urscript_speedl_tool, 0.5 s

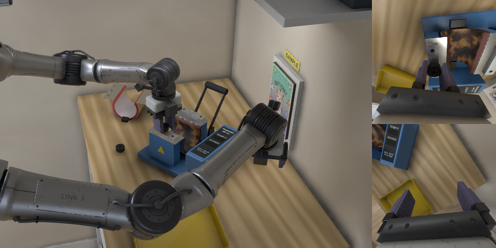R 199 768 1002, 8 88 47, 98 0 -17, 94. L -51 851 1259, 0 100 0, 80 0 59, 28. Camera 1003, 1 56 83, 100 -2 0

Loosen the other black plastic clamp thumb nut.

speedl(in_tool([0.000, 0.000, 0.000, 0.00, 0.00, 0.00]), a=5) # right
rq_move(0) # right
speedl(in_tool([0.000, 0.000, 0.000, 0.00, 0.00, 0.01]), a=5) # left
rq_move(138) # left
